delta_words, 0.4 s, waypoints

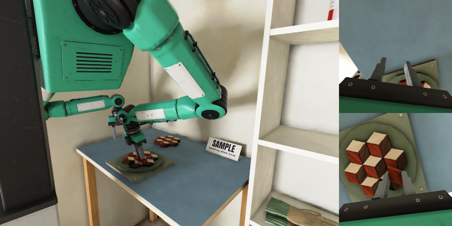R -136 375 811, 19 97 15, 61 0 -79, 28. L -287 355 1013, 0 100 0, 96 0 27, 42. Camera 452, 0 21 98, 100 0 0

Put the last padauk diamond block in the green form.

R left 44 down 11 away 3 ccw 8 close 28 L left 15 up 5 away 8 tipaway 0
